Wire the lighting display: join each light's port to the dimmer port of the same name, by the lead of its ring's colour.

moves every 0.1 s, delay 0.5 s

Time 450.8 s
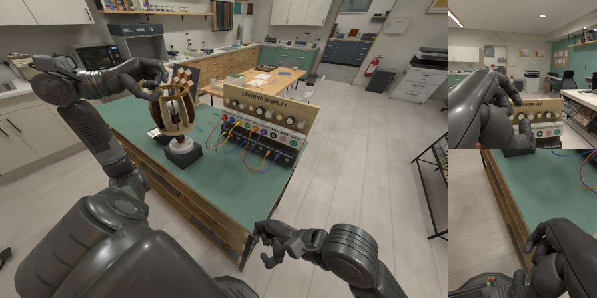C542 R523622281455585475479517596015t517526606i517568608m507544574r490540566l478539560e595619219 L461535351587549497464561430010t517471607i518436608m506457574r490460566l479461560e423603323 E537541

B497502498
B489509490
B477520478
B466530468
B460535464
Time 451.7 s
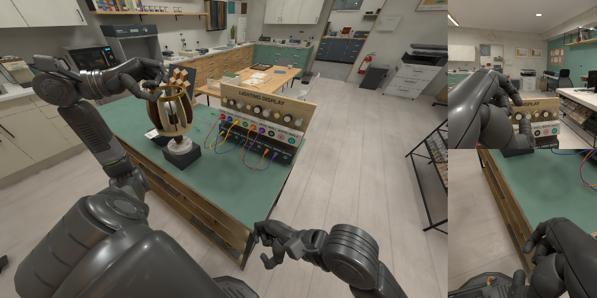C542 R522622281454585475479517596015t517526606i517568608m507544574r490540566l478539560e592619219 L461535350587549497463561430010t517471607i518436608m506457574r490460566l479461560e421603323 E537541

B497505497
B502505504
B502512507
B502520509
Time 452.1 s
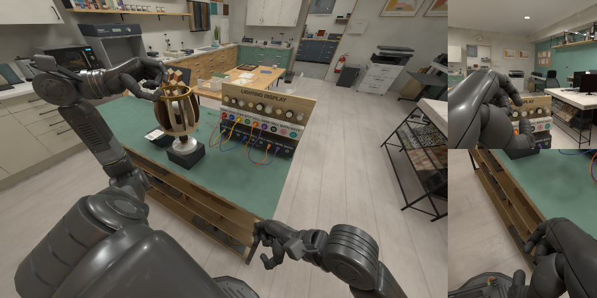C542 R524621281455586475479517596015t517526606i517568608m507544574r490540566l478539560e597619220 L462535351588548497464562430010t517471607i518436608m506457574r490460566l479461560e426603324 E537541

B501526512
B501532515
B502538518
B503542520
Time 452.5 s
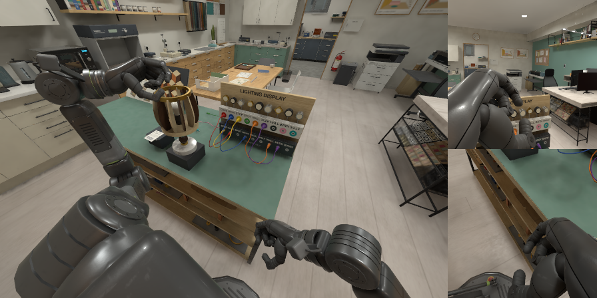C542 R523622281454585475479517596015t517526606i517568608m507544574r490540566l478539560e593619220 L462535351587549497463561430010t517471607i518436608m506457574r490460566l479461560e421603324 E537541

B503547522
B503551523
B503554525
B503557527
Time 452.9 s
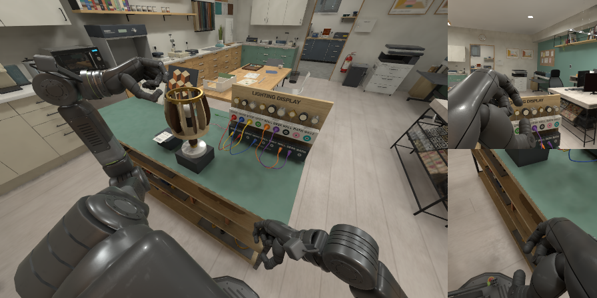C542 R523621281455585475479517596015t517526606i517568608m507544574r490540566l478539560e595619220 L461535351587549497464561430010t517471607i518436608m506457574r490460566l479461560e424603324 E537541

B503560529
B503562529
B503564530
B503563529
